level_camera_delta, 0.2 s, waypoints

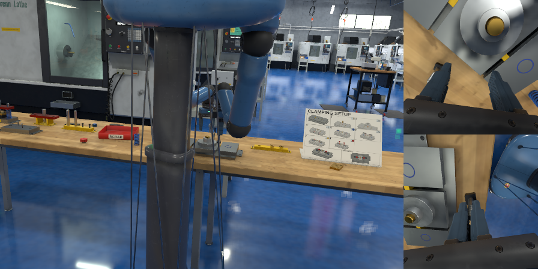R 117 437 1636, -2 100 8, 2 8 -100, 8. L 54 487 1905, 0 100 1, -93 0 -37, 63. Base. Camera 600, 1 27 96, 100 -5 0

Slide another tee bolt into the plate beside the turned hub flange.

R496501505499500500492 L497503505499500500500 B514543457
